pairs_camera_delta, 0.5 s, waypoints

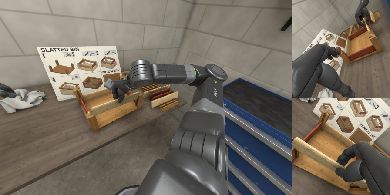R -136 12 483, -21 75 63, -65 -59 48, 3, tips 14 38 124, 23 56 125, 8 56 126, -10 43 56, -22 42 51. L -453 30 277, 8 53 84, -57 72 -40, 96, tips 15 12 123, 21 -106 124, 4 -106 125, -13 -107 122, -28 -104 102. Base. Head -54 36. Camera 475, 13 -75 -65

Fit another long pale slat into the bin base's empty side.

R: position x=-3 y=+11 z=+9 rotation rx=+0.0 ry=-0.1 rz=-0.1 grip=-3 thumb thumb_x=+2 thumb_y=+22 thumb_z=-9 index index_x=-1 index_y=-11 index_z=-4 middle middle_x=-2 middle_y=-12 middle_z=-6 ring ring_x=+0 ring_y=+0 ring_z=+0 little little_x=+1 little_y=-1 little_z=+0 | L: position x=+0 y=+0 z=+0 | base forward=+0 left=+0 turn_left=+0.0 | head pan=+0.1 tilt=+0.0
